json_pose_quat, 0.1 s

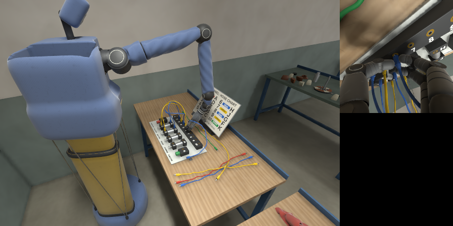R 116 -694 915, -4 57 -82, -91 32 27, 4, tips 0 -15 158, 15 14 161, -15 8 158. Base. Camera -989 -474 1847, 82 -6 -57, -8 -100 -2
{"arm": {"position": [0.116, -0.694, 0.915], "rotation": [0.145, -0.520, 0.800, 0.261], "gripper": 0.004, "thumb": [0.000, -0.015, 0.158], "index": [0.015, 0.014, 0.161], "middle": [-0.015, 0.008, 0.158]}, "base": [0.000, 0.000, 0.000]}

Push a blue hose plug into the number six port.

{"arm": {"position": [0.115, -0.694, 0.918], "rotation": [0.136, -0.522, 0.800, 0.264], "gripper": 0.018, "thumb": [0.000, -0.021, 0.159], "index": [0.015, 0.019, 0.160], "middle": [-0.015, 0.021, 0.161]}}
